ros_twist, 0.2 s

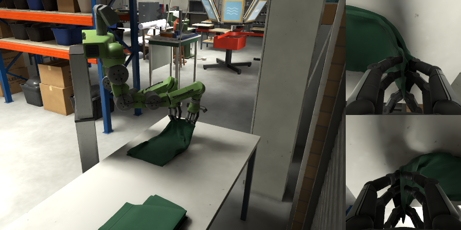R 553 -137 893, -11 10 -99, -73 -69 1, 0, tips 18 -11 143, 18 5 142, -18 7 144, -18 -8 144. L 472 -51 893, 9 -12 -99, 72 69 -2, 0, tips 18 10 144, 18 -7 143, -18 -7 143, -18 9 144. Base. Camera -63 -1720 1702, 27 87 -41, 96 -29 1

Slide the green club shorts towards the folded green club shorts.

right_twist: {linear: {x: -0.058, y: -0.056, z: 0.072}, angular: {x: 0.18, y: -0.10, z: -0.01}}
right_gripper: {position: 0.000}
right_thumb: {thumb_x: 0.000, thumb_y: 0.000, thumb_z: 0.000}
right_index: {index_x: 0.000, index_y: 0.000, index_z: 0.000}
right_middle: {middle_x: 0.000, middle_y: 0.000, middle_z: 0.000}
right_ring: {ring_x: 0.000, ring_y: 0.000, ring_z: 0.000}
left_twist: {linear: {x: -0.059, y: -0.057, z: 0.072}, angular: {x: 0.08, y: -0.18, z: 0.01}}
left_gripper: {position: 0.001}
left_thumb: {thumb_x: 0.000, thumb_y: 0.000, thumb_z: 0.000}
left_index: {index_x: 0.000, index_y: 0.000, index_z: 0.000}
left_middle: {middle_x: 0.000, middle_y: 0.000, middle_z: 0.000}
left_ring: {ring_x: 0.000, ring_y: 0.000, ring_z: 0.000}
cmd_vel: {linear: {x: 0.000, y: 0.000}, angular: {z: 0.00}}
